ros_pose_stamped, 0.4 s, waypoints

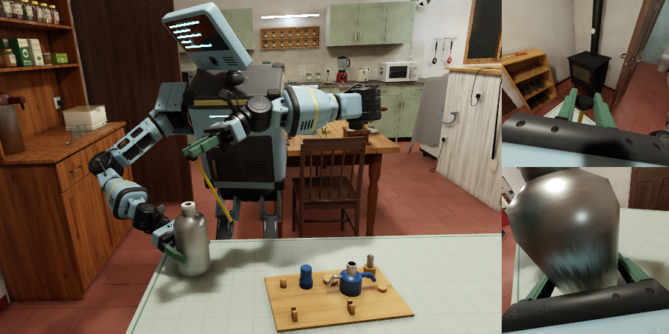R 502 -60 64, 37 88 -30, 92 -39 0, 96. L 616 0 397, 69 -66 -29, -72 -67 -20, 30. Base. Camera 1352 265 610, -94 -16 -31, -16 99 -4
right_pose: {position: {x: 0.5021, y: -0.0604, z: 0.0638}, orientation: {x: -0.673, y: -0.446, z: -0.492, w: 0.326}}
right_gripper: {position: 0.0956}
left_pose: {position: {x: 0.6164, y: -0.0002, z: 0.3971}, orientation: {x: 0.710, y: -0.374, z: 0.574, w: 0.163}}
left_gripper: {position: 0.0302}
base: {forward: 0.0000, left: 0.0000, turn_left: 0.000}

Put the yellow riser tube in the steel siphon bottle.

right_pose: {position: {x: 0.5021, y: -0.0603, z: 0.0638}, orientation: {x: -0.673, y: -0.447, z: -0.492, w: 0.326}}
right_gripper: {position: 0.0800}
left_pose: {position: {x: 0.4982, y: -0.0642, z: 0.4302}, orientation: {x: 0.615, y: -0.286, z: 0.667, w: 0.308}}
left_gripper: {position: 0.0197}
base: {forward: 0.0000, left: -0.0001, turn_left: 0.000}
